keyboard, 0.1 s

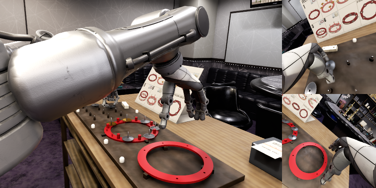R 103 185 509, 0 100 0, 80 0 59, 104, tips 9 -10 133, 25 112 135, 7 113 135, -11 113 131. L -154 344 1106, 10 99 -9, -66 0 -75, 19, tips 16 -26 122, 17 -75 124, 7 -47 73, -11 -44 65. Camera 376, 1 24 97, 100 -3 0

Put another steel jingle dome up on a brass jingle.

L> r2 x15 thumb 0 2 0 middle 0 0 -2
